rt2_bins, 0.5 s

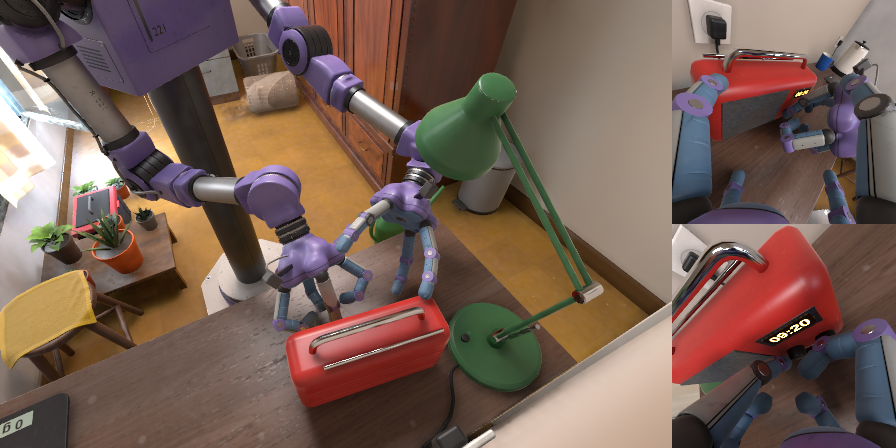R 672 -340 71, 65 -38 -67, -57 34 -75, 12, tips 0 2 177, 34 0 132, 0 34 132, -34 0 132. L 694 -230 128, -6 -91 -40, -38 -35 86, 195, tips 0 110 179, 109 0 179, 0 -110 179, -110 0 179. Camera 809 -563 650, -33 57 -75, 88 47 -3

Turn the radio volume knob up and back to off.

0 114 116 132 128 128 128 236 128 124 131 128 128 128 128 128 128 128 128 128 128 128 128 128 128 128 0 128 128 128 128 128 128 128 128 128 128 128 128
